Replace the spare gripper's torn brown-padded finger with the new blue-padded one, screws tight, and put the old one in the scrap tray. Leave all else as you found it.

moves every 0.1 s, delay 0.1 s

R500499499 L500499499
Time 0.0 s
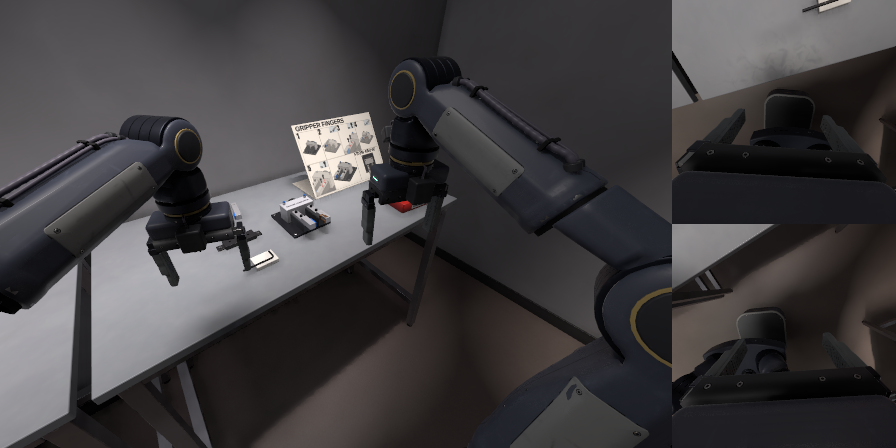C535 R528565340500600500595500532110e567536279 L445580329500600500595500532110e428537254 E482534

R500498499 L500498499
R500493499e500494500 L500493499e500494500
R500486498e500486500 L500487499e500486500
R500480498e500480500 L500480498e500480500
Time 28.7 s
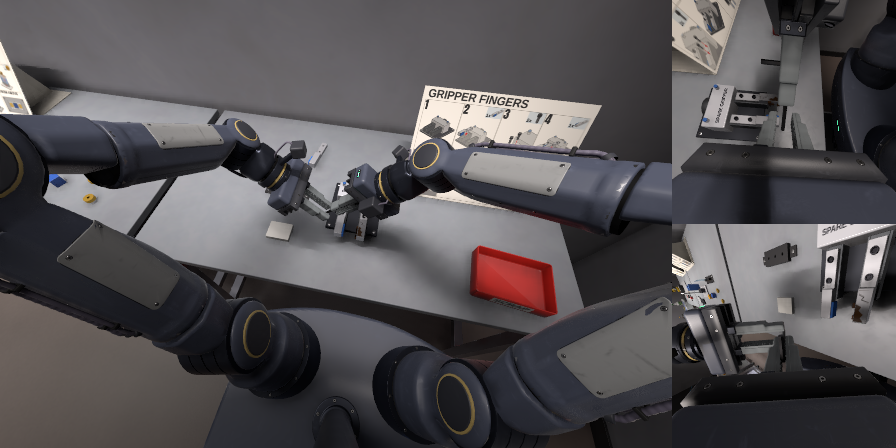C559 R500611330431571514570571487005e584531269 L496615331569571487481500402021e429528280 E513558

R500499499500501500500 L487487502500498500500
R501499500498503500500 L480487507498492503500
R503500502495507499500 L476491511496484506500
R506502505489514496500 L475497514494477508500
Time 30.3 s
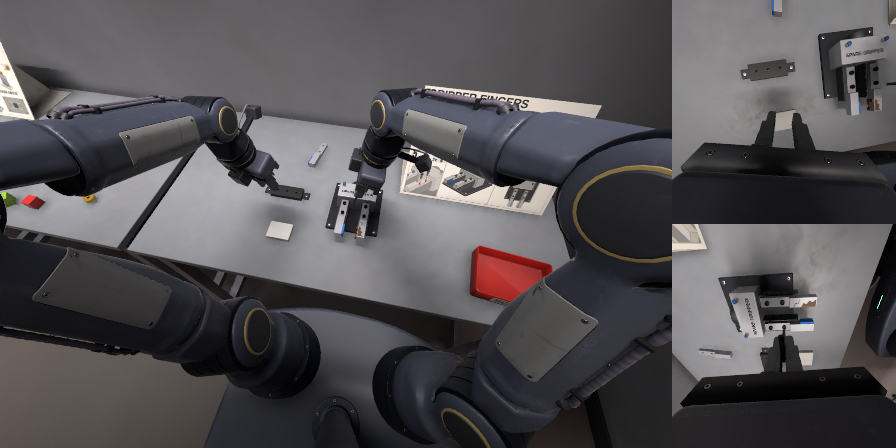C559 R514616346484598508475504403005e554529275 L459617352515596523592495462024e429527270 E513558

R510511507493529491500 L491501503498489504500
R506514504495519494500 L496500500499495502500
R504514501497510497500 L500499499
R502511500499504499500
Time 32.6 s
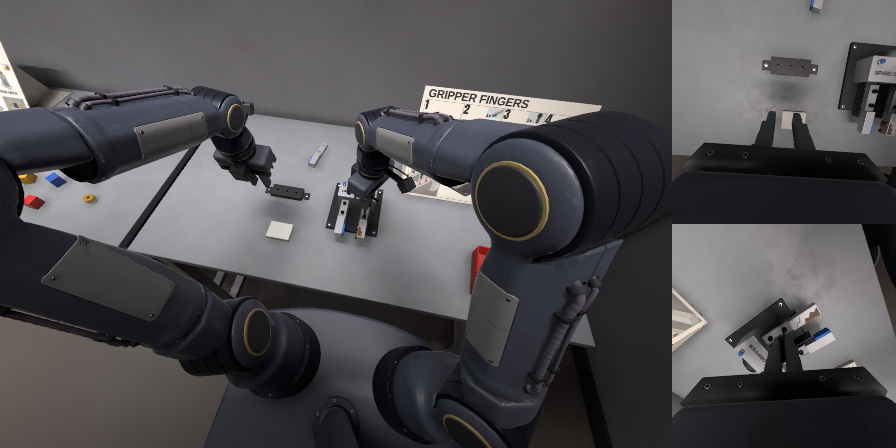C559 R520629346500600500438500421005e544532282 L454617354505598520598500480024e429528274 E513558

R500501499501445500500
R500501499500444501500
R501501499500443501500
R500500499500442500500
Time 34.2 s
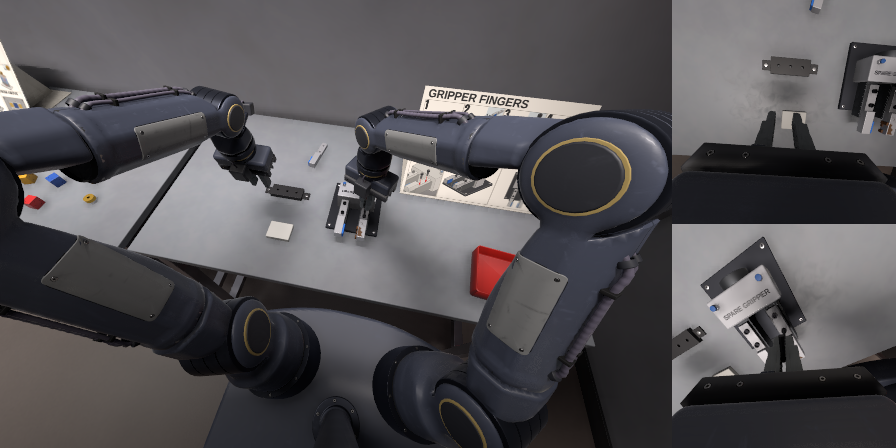C559 R519630346500600499581500441005e556535287 L454617354504598520598500480024e429528274 E513558

R500501499500455500500
R501501499500445500500
R501501499500443501500
R501501499500444501500e517508509
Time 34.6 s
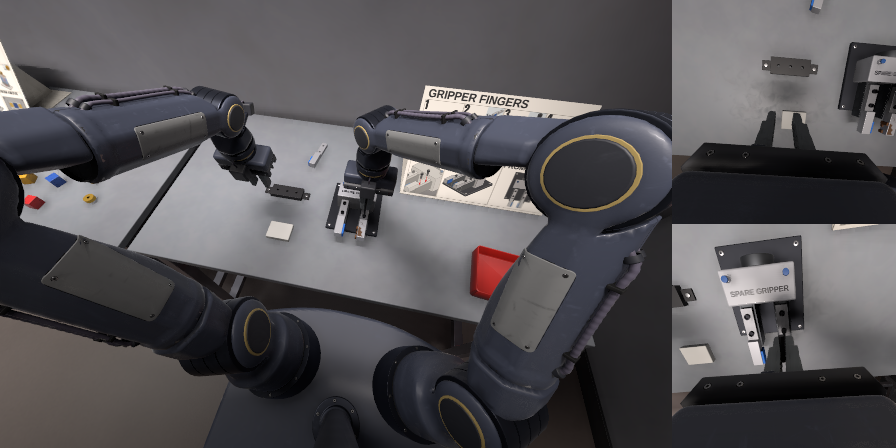C559 R519630346500600499600500500005e562536290 L454617354505598520598500480024e429528274 E513558

R500501499500444500500
R500501499500443500500
R500501499500444500500
R500501499500444501500
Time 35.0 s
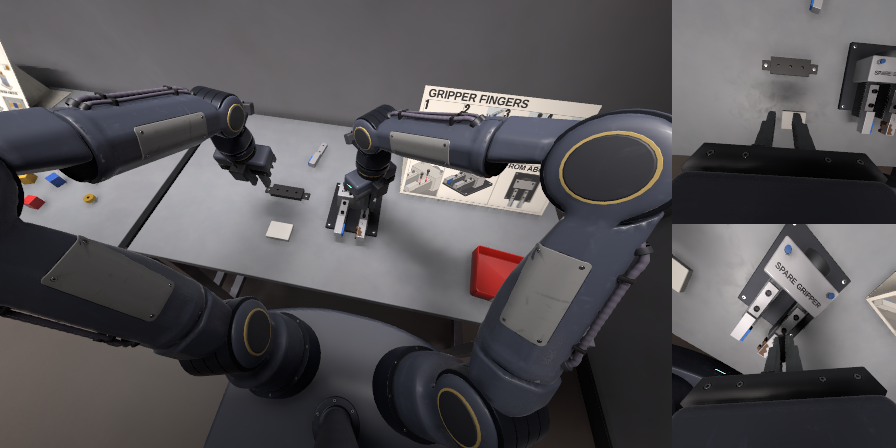C559 R519630346501600499569500573005e567540293 L454617354505598520598500480024e429528274 E513558

R501501499500444501500
R500501499500443501500
R500501498501443500500
R500501498501444500500
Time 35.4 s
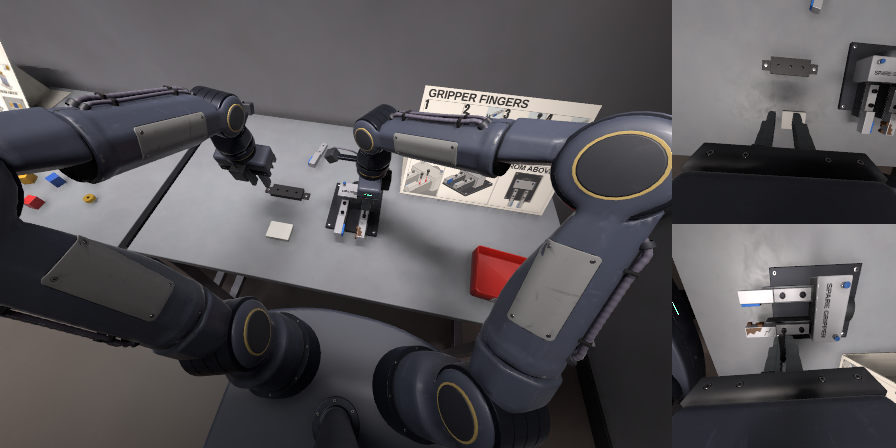C559 R519629346501600499504501600005e571542295 L454617354505598520598500480024e429528274 E513558

R501501499500444501500
R501501499499443501500e515514510
R501501499500443500500
R500501499500444500500
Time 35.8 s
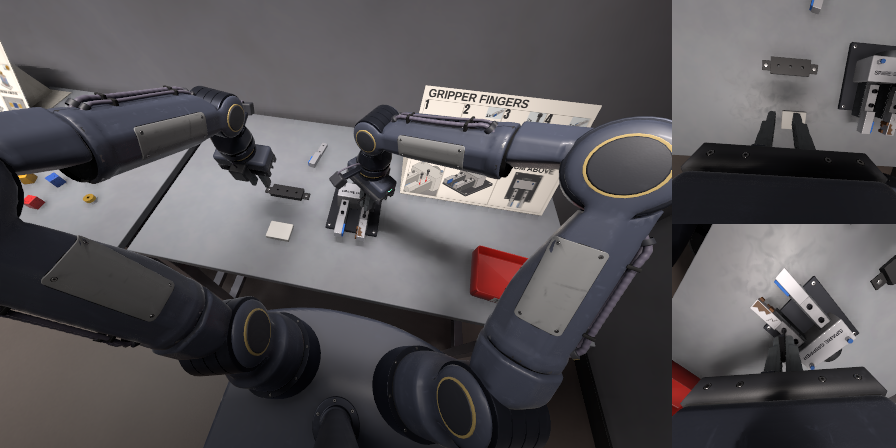C559 R519629345500600500423500564005e578547299 L454617354505598520598500480024e429528274 E513558

R500500499500447500500
R501496499500465500500
R501493499500491501500
R500493499500520500500
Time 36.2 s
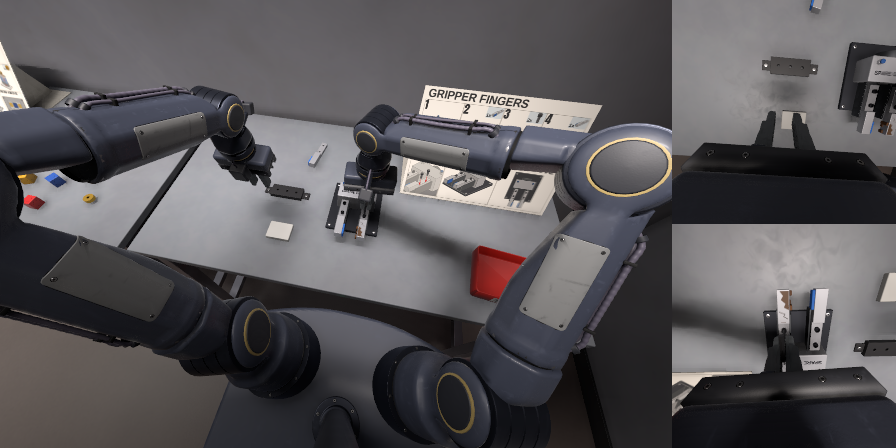C559 R519629345500600500400500509005e580550300 L454617354504598520598500480024e429528274 E513558

R500497499500543500500
R500499499500553500500
R501499499500555500500
R500499499500556500500e491491494
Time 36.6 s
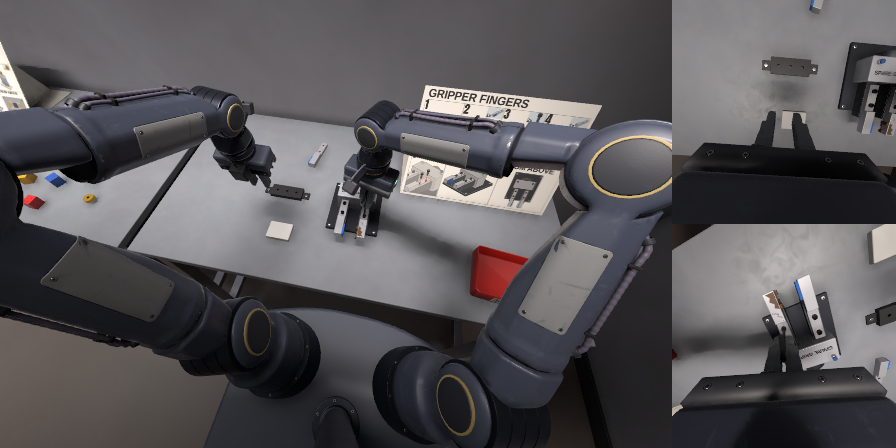C559 R519628346500600500417500556005e577546298 L454617354504598520598500480024e429528274 E513558

R500499499500556500500
R501500499500556500500
R501499499500555500500
R500499498500556500500
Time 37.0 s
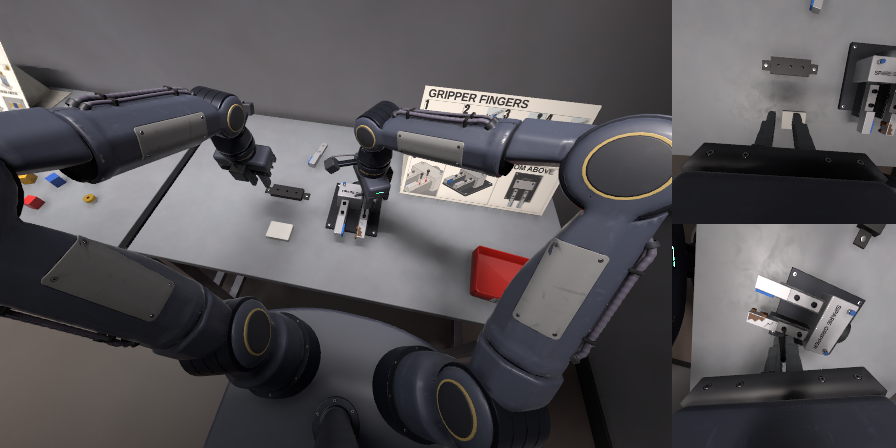C559 R519628346500600500495500600005e572541294 L454617354504598520598500480024e429528274 E513558

R500499499500556499500
R500499499500556499500
R501499499500555500500
R501499499500556500500
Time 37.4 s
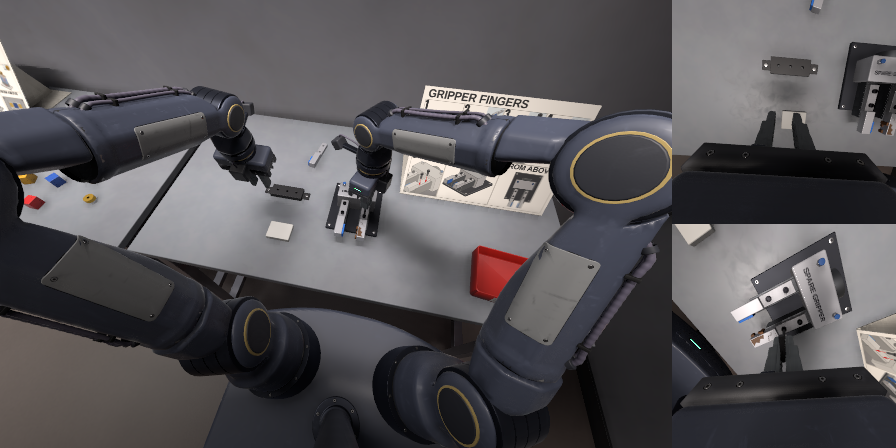C559 R519628346501600499569500572005e566538291 L454617354504598520598500480024e429528274 E513558

R500500499500556500500
R500499499501556500500
R501499499501555500500
R501499499500555500500e491496495
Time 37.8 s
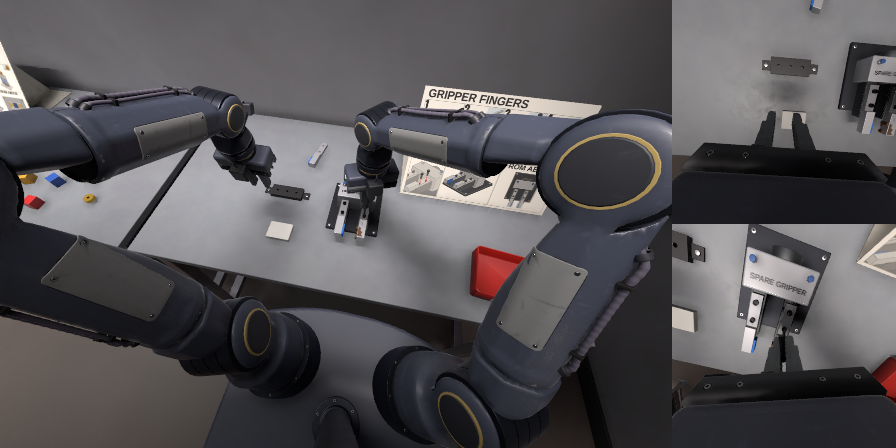C559 R519628346500600500600500498005e560535288 L454617354504598520598500480024e429528274 E513558

R501500499500555500500
R501500499500555500500
R500499498500555500500
R500499498500554500500
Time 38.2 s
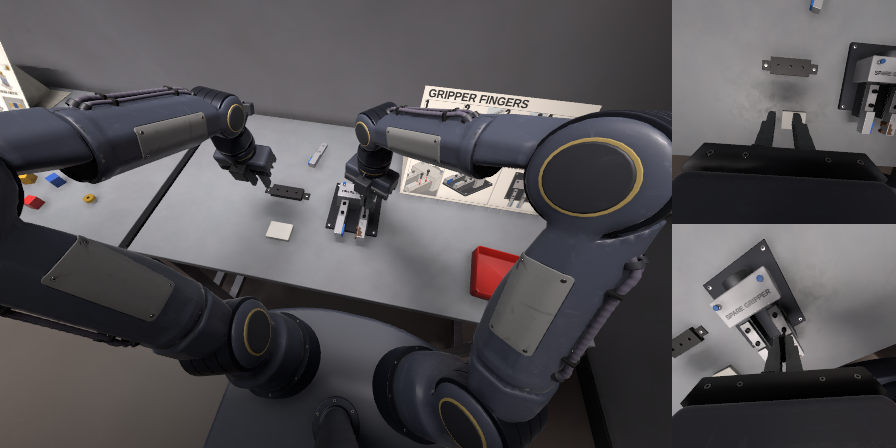C559 R520628346500600500568500427005e555534286 L454617354504598520598500480024e429528274 E513558

R501499499500556500500
R501499499501556500500
R501499499501555500500
R501500498500555500500
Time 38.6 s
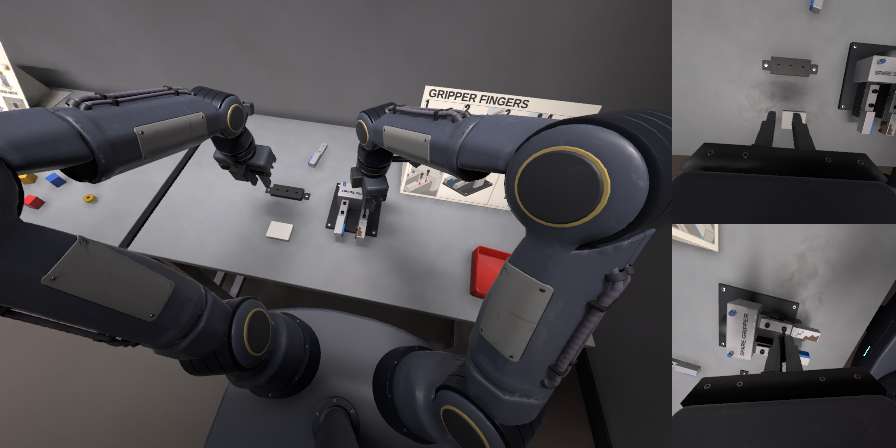C559 R520628346499600500503500400005e551533283 L454617354504598520598500480024e429528274 E513558

R500500499500552500500
R500504499500536500500
R500507499500518500500
R501505498
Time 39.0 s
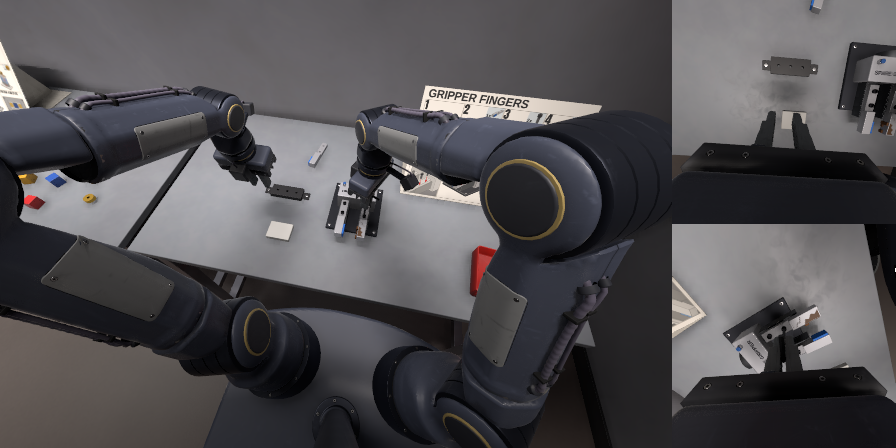C559 R520629346500600500436500423005e544532281 L454617354504598520598500480024e429528274 E513558

hold
hold
R501501499500477500500
R501501499500454500500
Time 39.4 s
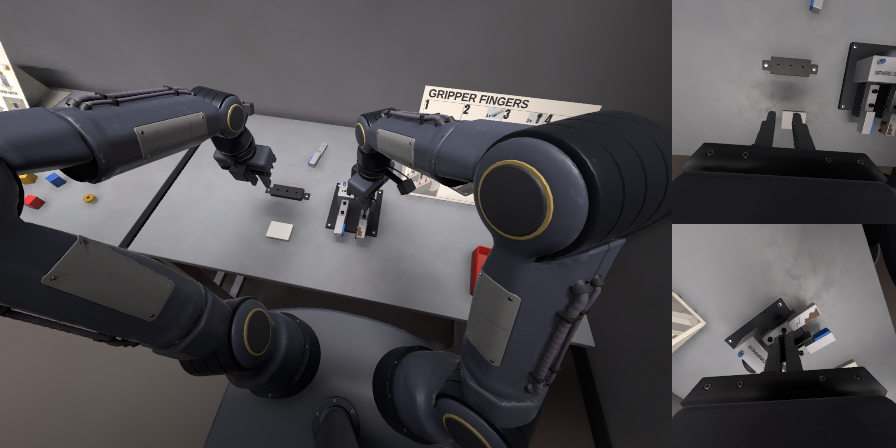C559 R520630346500600500436500423005e544532282 L454617354505598520598500480024e429528274 E513558

R501501499500444500500
R501501499500443500500
R501501499500442500500
R501501499500442500500
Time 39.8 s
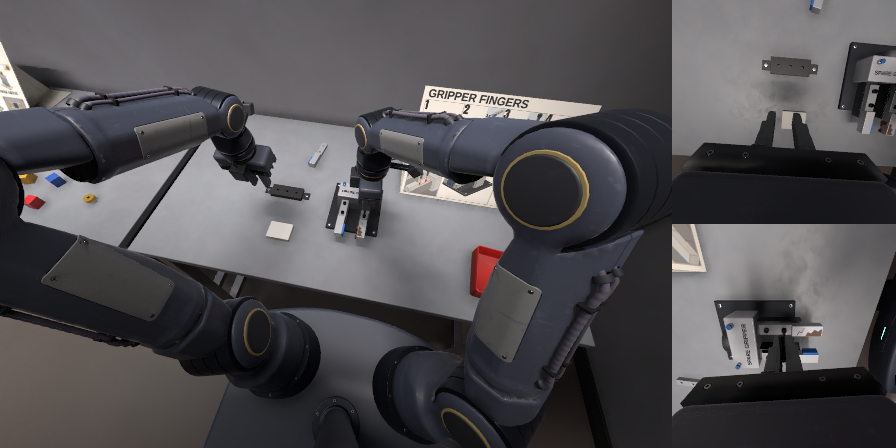C559 R519629346500600500510500400005e551533284 L454617354505598520598500480024e429528274 E513558

R501501499500442500500
R501501499500442500500
R501501499500442500500e519507510
R501501499499442500500
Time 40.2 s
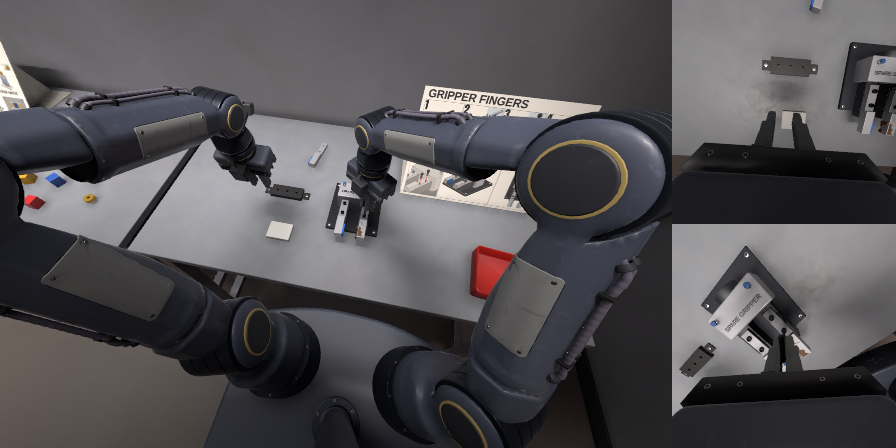C559 R519629346500600500580500439005e558535287 L454617354505598520598500480024e429528274 E513558

R501501499499442500500
R500501499500443500500
R500501499500442501500
R500501499500443501500
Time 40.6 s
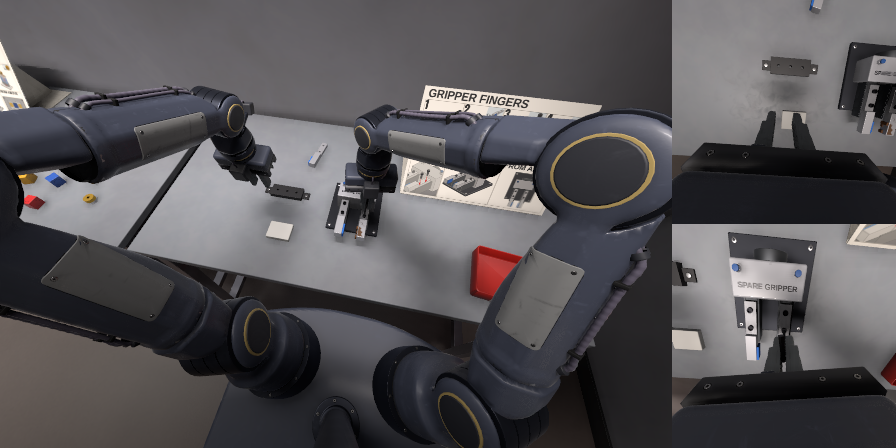C559 R519629346500600500599500517005e564537291 L454617354505598520598500480024e429528274 E513558

R500501499500442500500
R500501499500442500500
R500501499500442501500
R501501499500442501500
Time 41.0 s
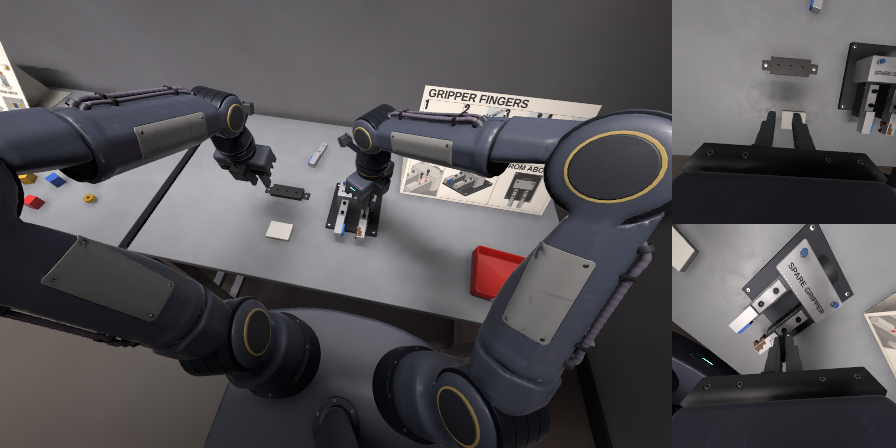C559 R519629346501600499554500584005e569540294 L454617354505598520598500480024e429528274 E513558

R500501499500443501500
R500501499500442500500
R500501499500442500500
R500501499500442501500
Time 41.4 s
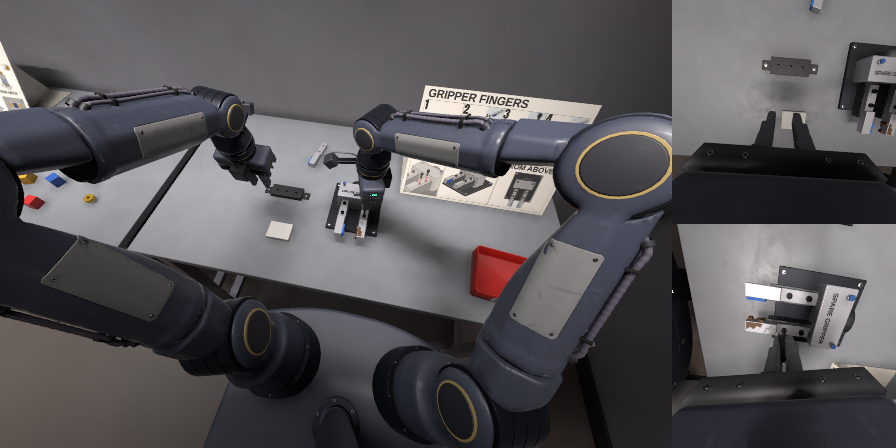C559 R519629346501600499486501599005e572543296 L454617354504598520598500480024e429528274 E513558

R501501498500442501500e516513509
R501501498500442501500
R501501499500442501500
R500500499500446500500
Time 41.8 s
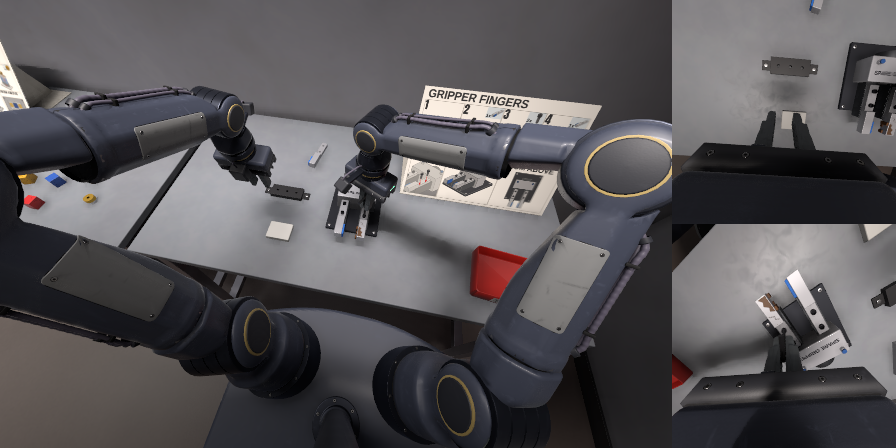C559 R519629345501600500417500556005e578548299 L454617354505598520598500480024e429528274 E513558

R500497499500465500500
R501493499500490500500
R501493499500520501500
R500496499500543500500
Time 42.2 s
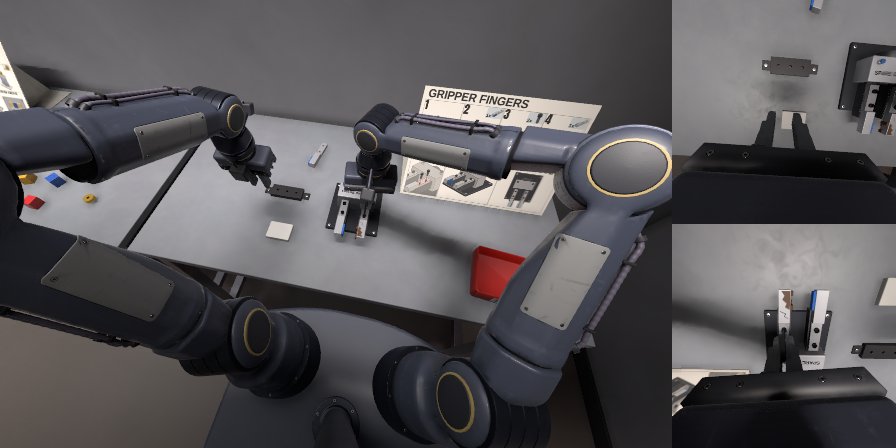C559 R519628345501600500401500514005e580549300 L454617354504598520598500480024e429528274 E513558

R500499499500554500500
R500499499501555500500
R500499499501556500500
R500499499500556500500e490492495
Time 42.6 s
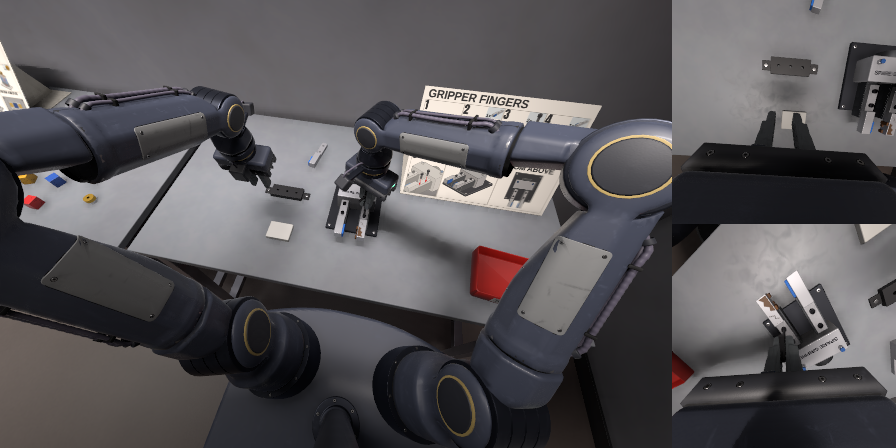C559 R519628345500600500439500579005e575544296 L454617354504598520598500480024e429528274 E513558

R501499499500555500500
R501499499500556500500
R500499499500555500500
R500500499500556500500
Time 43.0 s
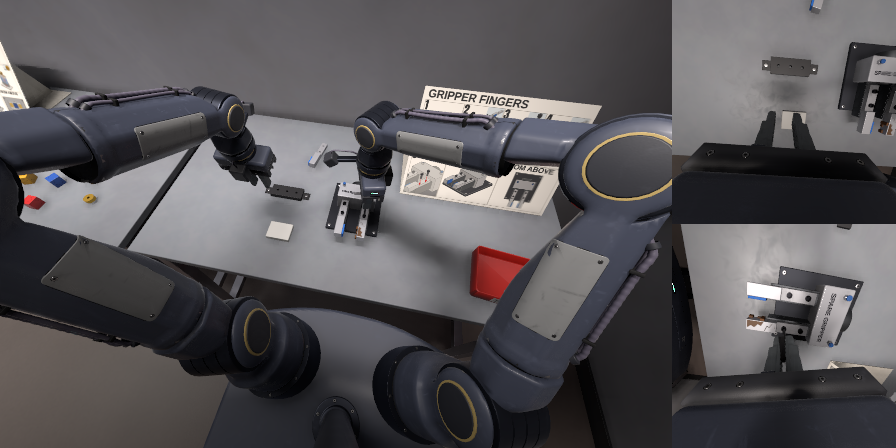C559 R519628346500600500505500600005e572542294 L454618354504598520598500480024e429528274 E513558

R501499499500556500500
R501499499500556500500
R501499499500556500500
R500499499500556500500
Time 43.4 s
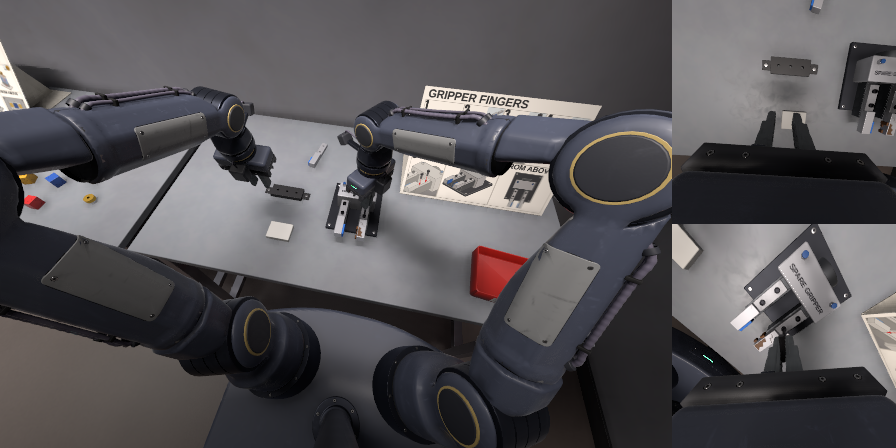C559 R519628346500600500576500565005e567538291 L454618354504598520598500480024e429528274 E513558

R500499499500555500500
R501499499500555500500
R501499499500557500500
R501499498501555500500e490496494
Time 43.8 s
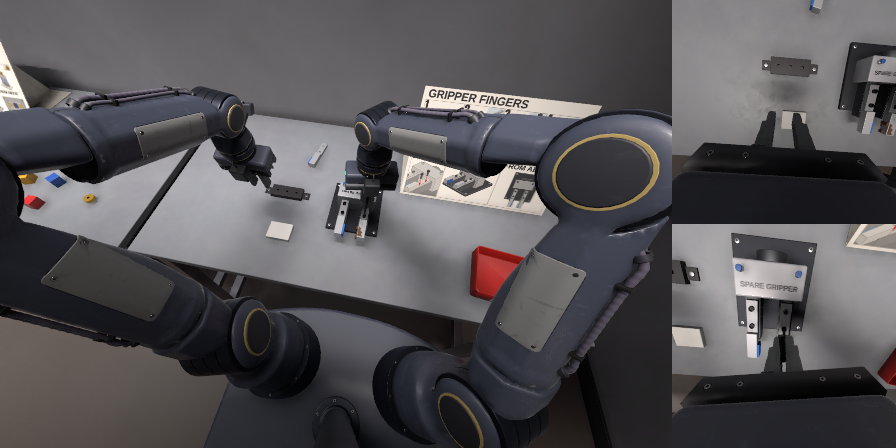C559 R520628346500600499598500479005e560535288 L454618354504598520598500480024e429528274 E513558

R501500498501556500500
R501500499500555500500
R500499499500555500500
R500499499500556500500
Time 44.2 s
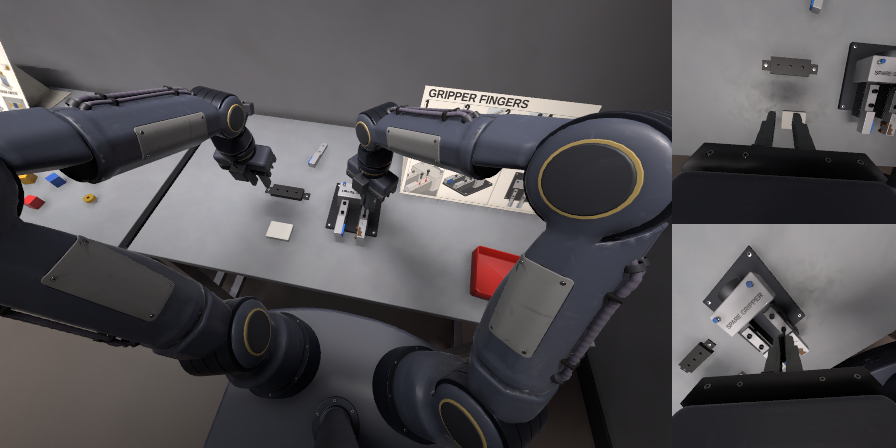C559 R520628346500600500552500414005e554533285 L454617354504598520598500480024e429528274 E513558

R500499498500555500500
R501500498500555500500
R501500499500556500500
R501500499501553500500
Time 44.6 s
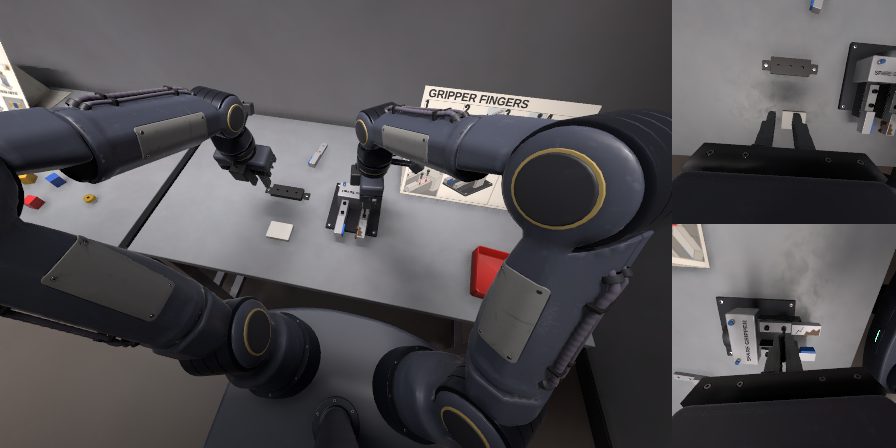C559 R519628345499600500483500401005e550532283 L454617354504598520598500480024e429528274 E513558

R500503499501535500500
R501507498500516500500
R501505499500506500500
R501502499500502500500
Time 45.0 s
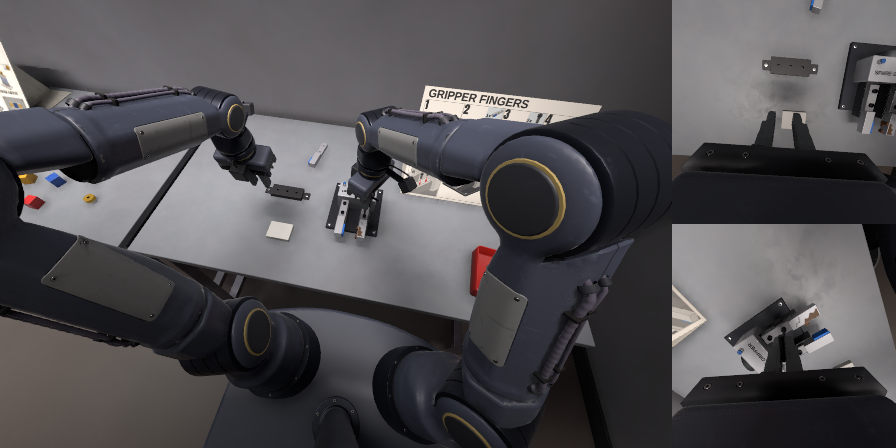C559 R520629346500600500435500424005e544532281 L454617354504598520598500480024e429528274 E513558

hold
hold
R501501499500477500500
R501501499500454500500
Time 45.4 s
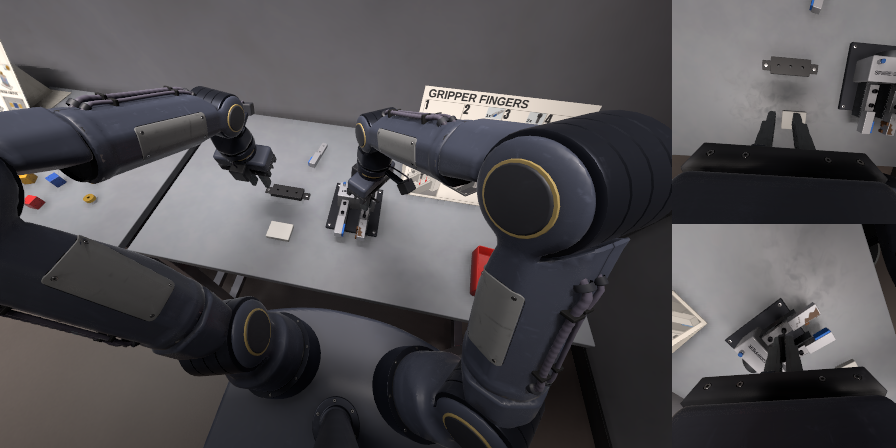C559 R520629346500600500434500425005e544532281 L454617354505598520598500480024e429528274 E513558

R501501499500444500500
R501501499500443500500
R501501499500442500500
R501501499500442500500
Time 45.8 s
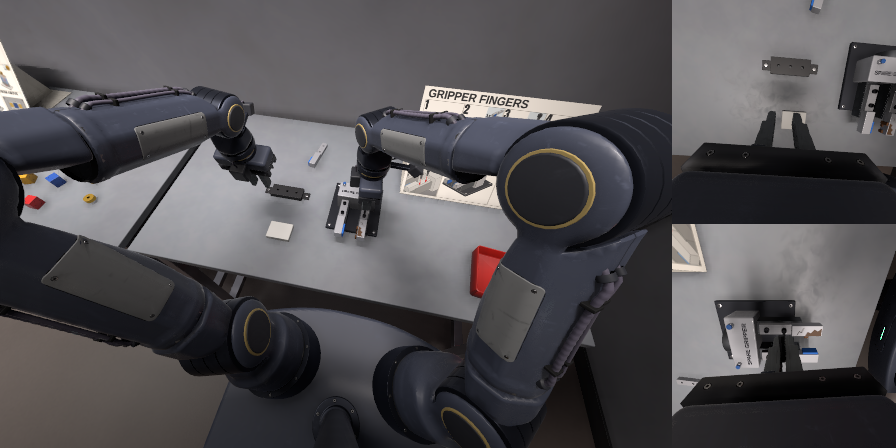C559 R520629346500600500499500400005e550533284 L454617354505598520598500480024e429528274 E513558

R501501499500443500500
R501501499500443500500e518506510
R501501499500442500500
R501501499500442500500
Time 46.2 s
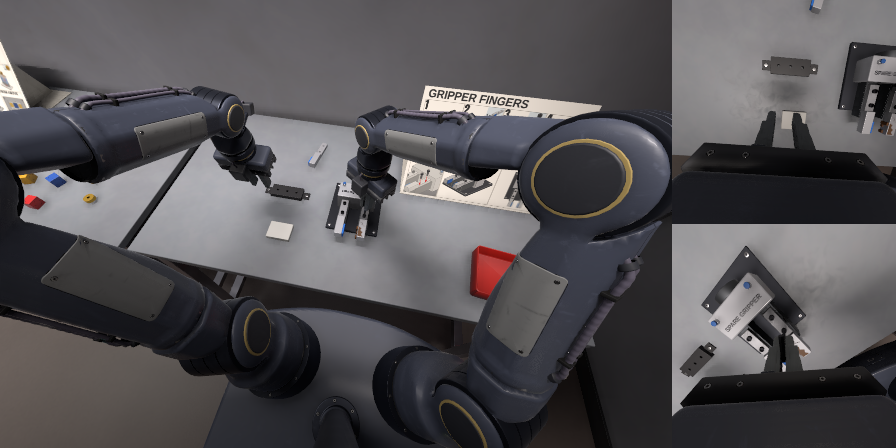C559 R520629346500600500573500432005e557534287 L454617354505598520598500480024e429528274 E513558

R500501499500443500500
R500501499500443500500
R500501499500442500500
R500501499500442500500
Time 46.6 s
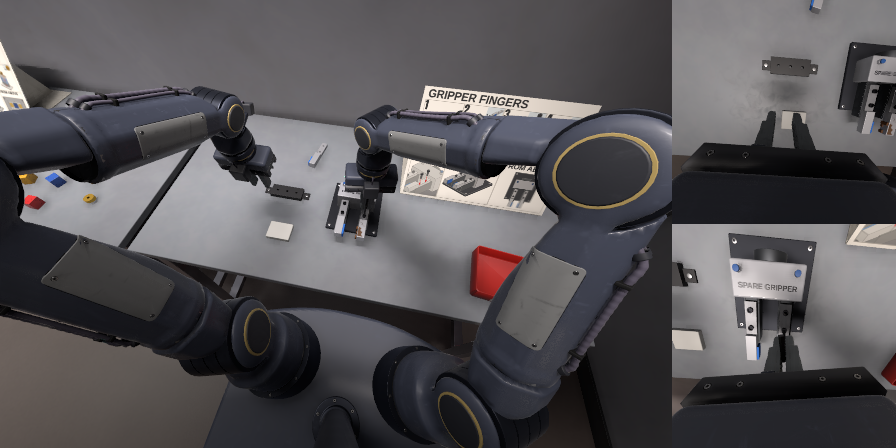C559 R519629346500600500600500507005e563537290 L454617354505598520598500480024e429528274 E513558

R500501499500442500500
R500501499500443500500
R500501499500444501500
R500501499500443501500
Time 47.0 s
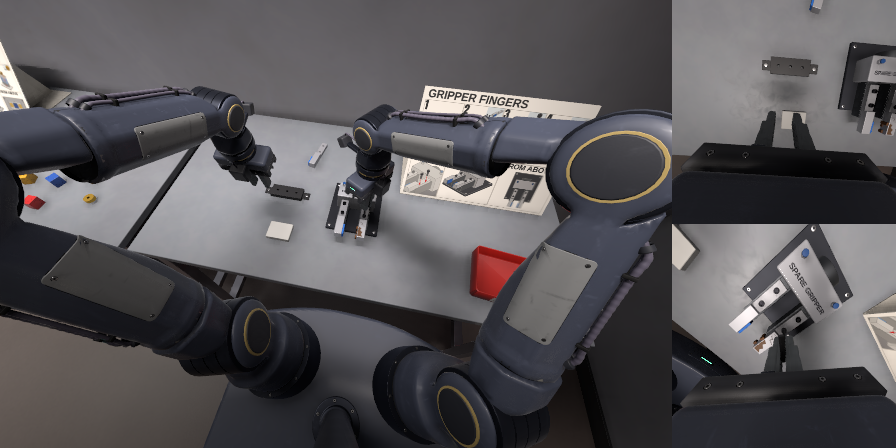C559 R519629346501600500554500584005e569541294 L454617354505598520598500480024e429528274 E513558

R500501499500443500500
R500501499500442500500e515512510
R500501499500442500500
R501501499500442501500
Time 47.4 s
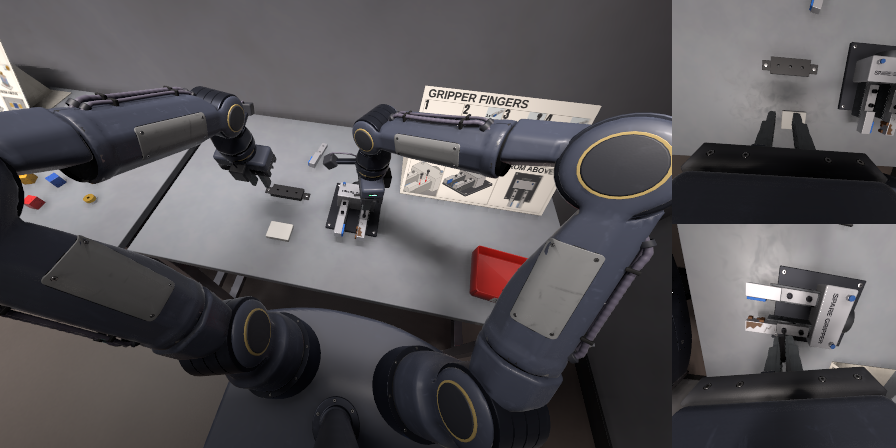C559 R519629346501600500476500597005e575545297 L454617354505598520598500480024e429528274 E513558

R501501499500442501500
R500501499500442501500
R500501499500443500500
R500500499500447500500
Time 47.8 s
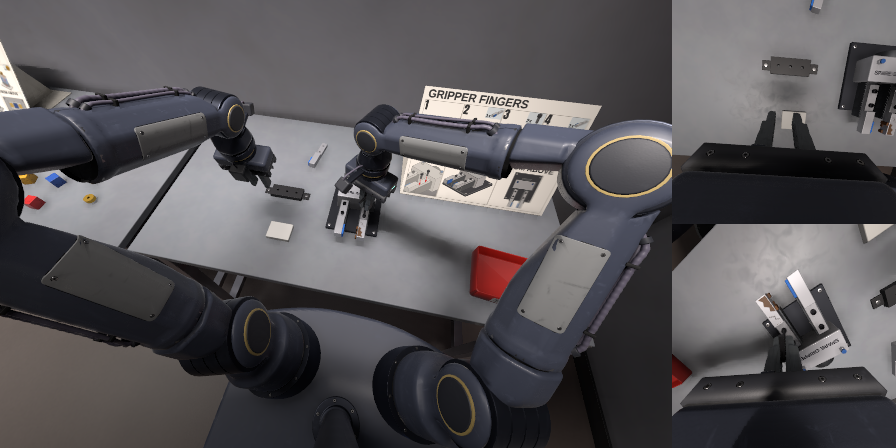C559 R519629346500600500417500556005e578548299 L454618354504598520598500480024e429528274 E513558

R501497499500465500500
R501493499500489501500
R500493499500519500500
R500496499500542500500e493493495
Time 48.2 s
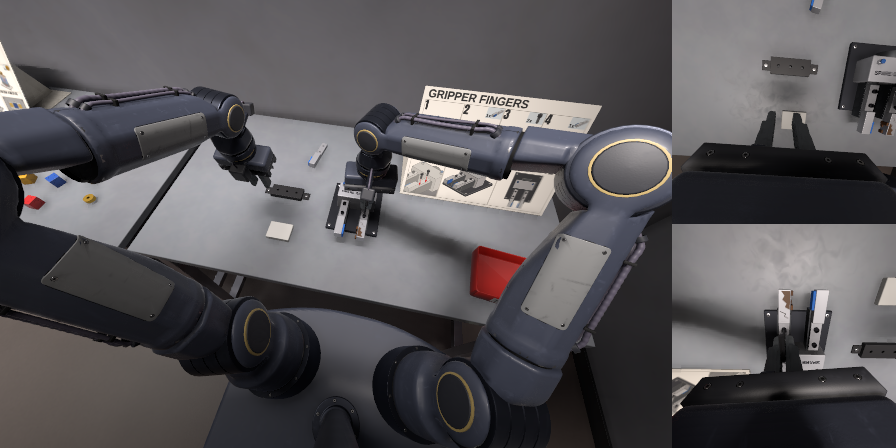C559 R519628345500600500401500514005e580550300 L454618354504598520598500480024e429528274 E513558

R500499499500554500500e492491494
R501499499500556500500
R501499499500556500500
R500499499501556500500
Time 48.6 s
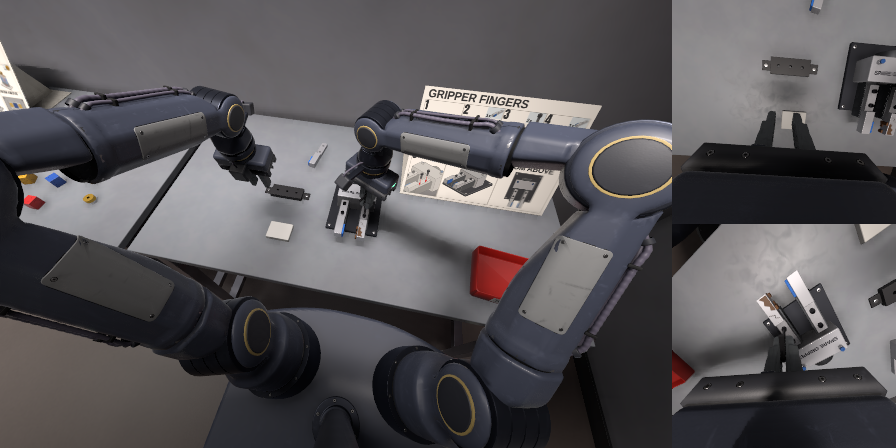C559 R519627345500600500438500578005e576545297 L454617354504598520598500480024e429528274 E513558

R500499499500557500500
R500499499500555500500
R500499499500556500500
R501499499500556500500
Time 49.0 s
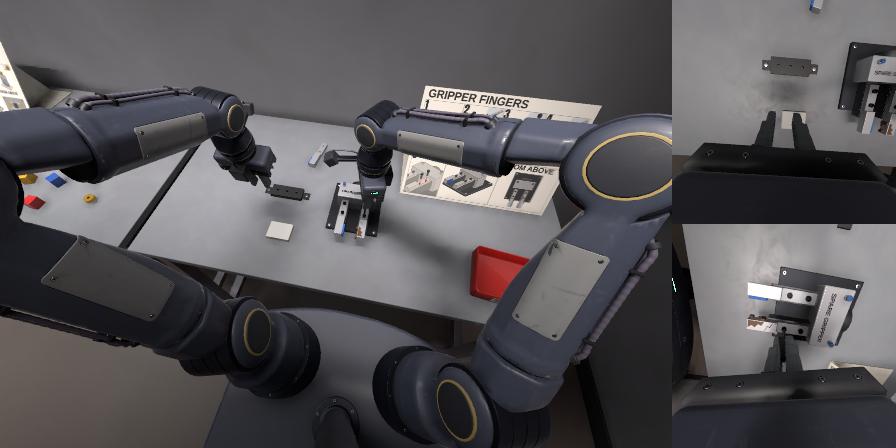C559 R519627346500600500515500599005e571541294 L454617354504598520598500480024e429528274 E513558

R501499499500556500500
R501499499500555500500e490495495
R500500499500555500500
R500500499500556500500
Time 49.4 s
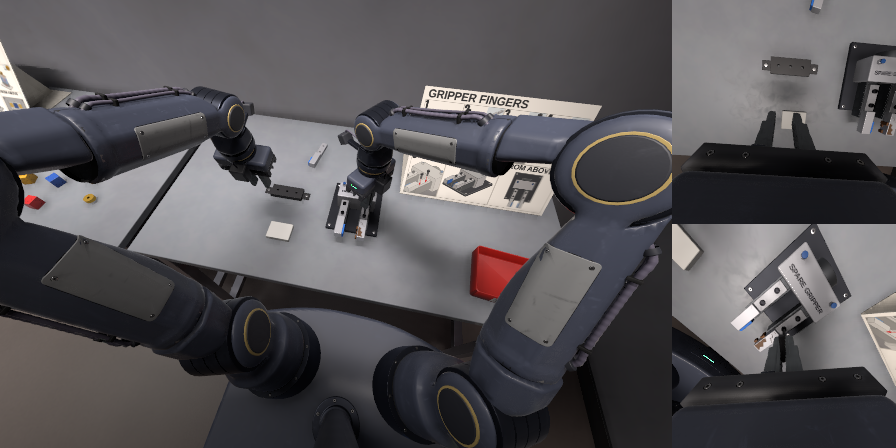C559 R519627346500600500582500557005e566538291 L454617354504598520598500480024e429528274 E513558

R500499499500556500500
R501499499500556500500
R501499499500555500500
R501499499500555500500
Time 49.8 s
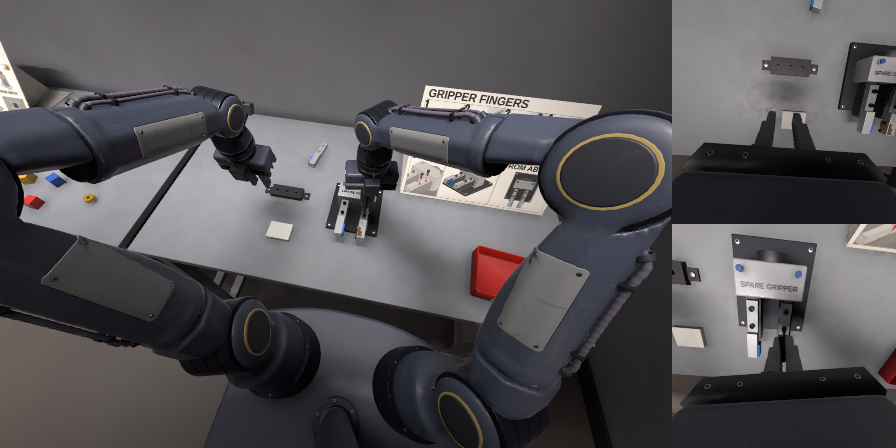C559 R519627346500600499599500489005e562536289 L454617354504598520598500480024e429528274 E513558

R501499499500555500500
R501499498500556500500
R500499498501555500500
R500499499501556500500
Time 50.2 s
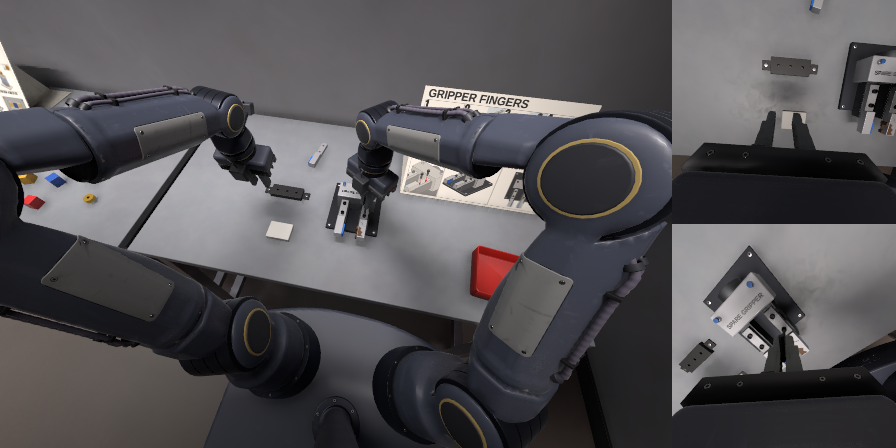C559 R520627346499600499560500420005e556534286 L454617354504598520598500480024e429528274 E513558

R501500499500555500500
R501500498500556500500e487498496
R500499498500555500500
R500500498500552500500
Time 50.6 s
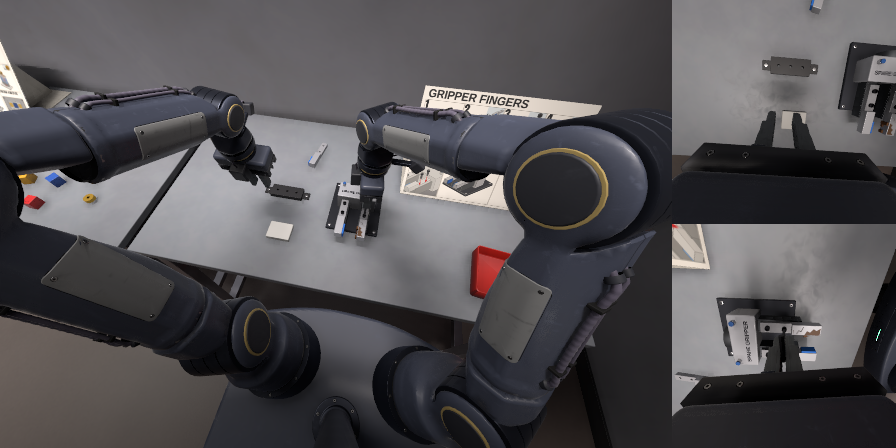C559 R520627346500600500483500401005e550532283 L454617354504598520598500480024e429528274 E513558

R500504499500537500500
R501507499500517500500
R501505499500506500500
hold
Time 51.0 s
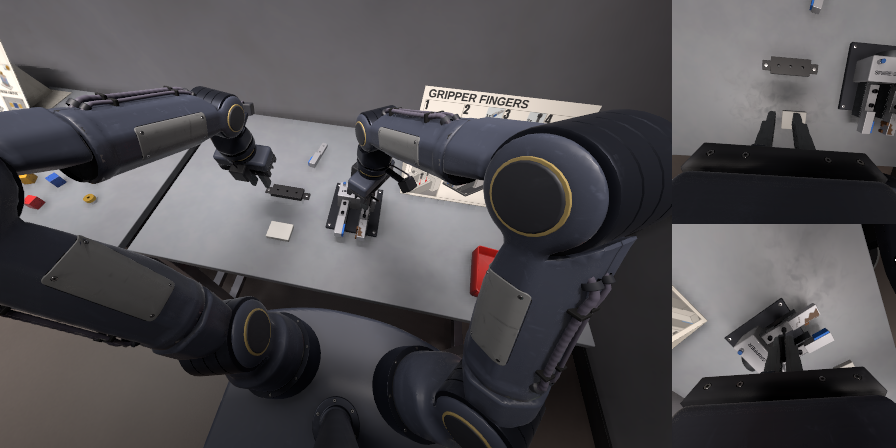C559 R520629346500600500434500425005e545532282 L454617354504598520598500480024e429528274 E513558

hold
R501501499500476500500
R501501499500453500500
R501501499500444500500
